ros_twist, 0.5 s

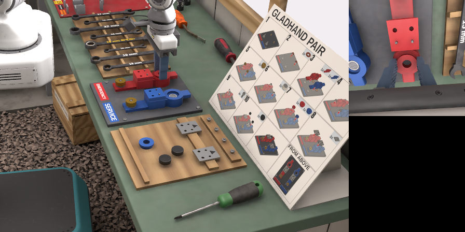R 451 -216 48, 1 0 -100, -14 99 0, 33. Base. Camera 193 -1447 775, 20 80 -57, 98 -20 5

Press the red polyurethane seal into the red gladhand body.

twist: {linear: {x: 0.000, y: 0.000, z: 0.028}, angular: {x: 0.00, y: -0.01, z: 0.00}}
gripper: {position: 0.048}
cmd_vel: {linear: {x: 0.000, y: 0.000}, angular: {z: 0.000}}
